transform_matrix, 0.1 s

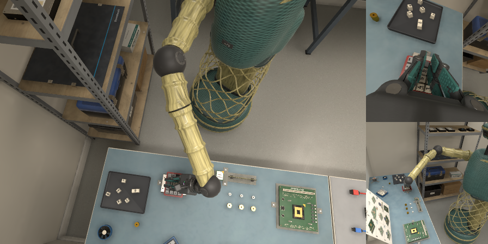R 853 182 63, 36 -59 -72, -86 -52 0, 14. Base. Camera 874 268 1109, -26 -21 -94, -62 78 0
matrix: 0.372 -0.855 0.360 0.853 -0.618 -0.518 -0.592 0.182 0.693 -0.002 -0.721 0.063; gripper: 0.014
base: 0.000 0.000 0.000

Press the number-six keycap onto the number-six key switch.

matrix: 0.377 -0.854 0.359 0.854 -0.618 -0.521 -0.589 0.182 0.690 0.001 -0.724 0.063; gripper: 0.000
